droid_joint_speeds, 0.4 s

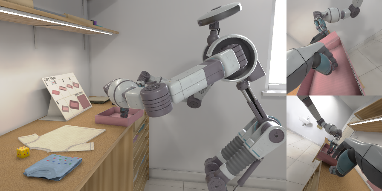R joints 47 40 -2 106 105 -81 -56, 631 -232 94, 7 52 -85, 14 84 53, 36, tips 21 30 153, 30 86 154, 6 86 154. L joints 94 44 -75 101 102 -55 -47, 668 26 21, -1 -15 -99, 3 99 -15, 0, tips 18 -57 150, 30 -64 154, 4 -61 153. Torso joints 391. Base. Camera 310 1510 428, 16 -97 -17, -99 -16 0

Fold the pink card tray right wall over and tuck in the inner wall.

[-0.03, -0.02, -0.01, -0.02, -0.02, 0.01, -0.05, 0.70, 0.000, 0.000, 0.000, 0.000, 0.000, 0.000, 0.000, 0.000, 0.000, 0.00, 0.00, 0.00, 0.00, 0.00, 0.00, 0.00, 1.00, 0.000, 0.000, 0.000, 0.000, 0.000, 0.000, 0.000, 0.000, 0.000, 0.000, 0.000, 0.000, 0.000]
